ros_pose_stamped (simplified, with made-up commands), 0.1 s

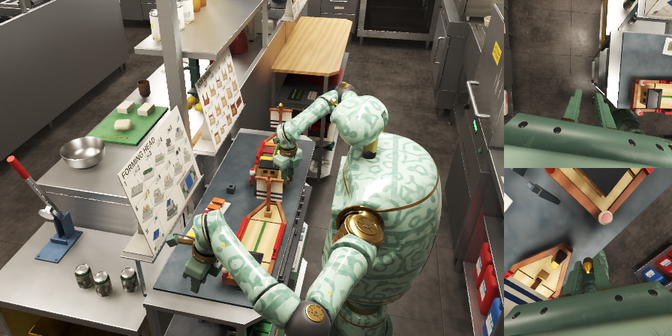R 335 -307 1018, 0 1 -100, -55 -83 -1, 20. L 424 398 1177, 25 -5 -97, -18 -98 0, 24. Base. Camera 69 1137 2081, 22 -79 -57, -97 -26 -2
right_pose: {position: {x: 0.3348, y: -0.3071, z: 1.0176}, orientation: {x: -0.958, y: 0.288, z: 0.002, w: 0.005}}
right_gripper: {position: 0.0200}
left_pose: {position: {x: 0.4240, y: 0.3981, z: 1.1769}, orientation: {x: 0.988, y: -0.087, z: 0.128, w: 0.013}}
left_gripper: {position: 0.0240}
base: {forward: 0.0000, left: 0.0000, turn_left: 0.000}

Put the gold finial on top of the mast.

right_pose: {position: {x: 0.3412, y: -0.2800, z: 1.0781}, orientation: {x: -0.965, y: 0.260, z: 0.016, w: 0.011}}
right_gripper: {position: 0.0000}
left_pose: {position: {x: 0.4243, y: 0.3983, z: 1.1767}, orientation: {x: 0.988, y: -0.087, z: 0.128, w: 0.013}}
base: {forward: 0.0000, left: 0.0001, turn_left: 0.000}
